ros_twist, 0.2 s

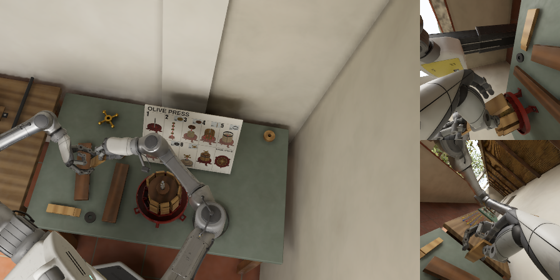R 474 272 301, -23 45 -86, -48 72 50, 5, tips 16 38 134, 25 58 136, 7 59 135, -11 45 61. L 446 325 222, 47 -73 -50, 85 52 5, 49, tips 13 -18 134, 26 -83 136, 7 -83 135, -11 -43 68. Base. Camera 110 -270 1769, 41 16 -90, 56 -82 11

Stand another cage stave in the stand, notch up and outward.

right_twist: {linear: {x: 0.000, y: 0.000, z: 0.000}, angular: {x: 0.00, y: 0.00, z: 0.00}}
right_gripper: {position: 0.000}
right_thumb: {thumb_x: 0.000, thumb_y: 0.000, thumb_z: 0.000}
right_index: {index_x: 0.000, index_y: 0.000, index_z: 0.000}
right_middle: {middle_x: 0.000, middle_y: 0.000, middle_z: 0.000}
right_ring: {ring_x: -0.003, ring_y: 0.007, ring_z: -0.001}
left_twist: {linear: {x: -0.006, y: 0.009, z: 0.005}, angular: {x: 0.00, y: 0.00, z: 0.00}}
left_gripper: {position: 0.048}
left_thumb: {thumb_x: 0.002, thumb_y: -0.006, thumb_z: 0.002}
left_index: {index_x: -0.005, index_y: 0.004, index_z: -0.001}
left_middle: {middle_x: 0.000, middle_y: 0.000, middle_z: 0.000}
left_ring: {ring_x: -0.001, ring_y: -0.001, ring_z: 0.006}
cmd_vel: {linear: {x: 0.000, y: 0.000}, angular: {z: 0.00}}
